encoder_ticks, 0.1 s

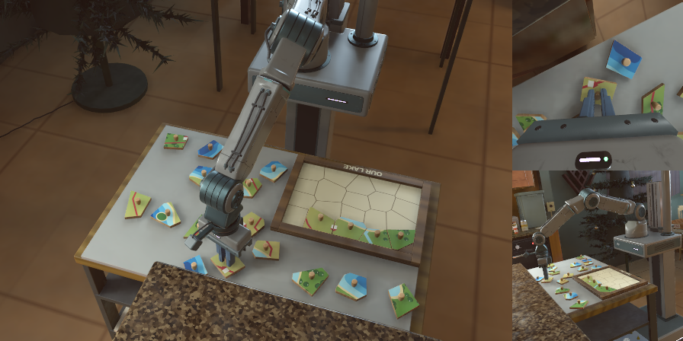R joints -13 65 -24 65 28 55 4, 715 10 823, 0 1 -100, -32 -95 -1, 11. Torso joints 542. Base. Camera 1381 305 1864, -66 -22 -72, -32 95 0
1899,2790,1772,2791,2363,2672,2099,11,542,0,0,2048

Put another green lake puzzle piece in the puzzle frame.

1894,2757,1774,2810,2348,2683,2075,0,543,0,0,2048
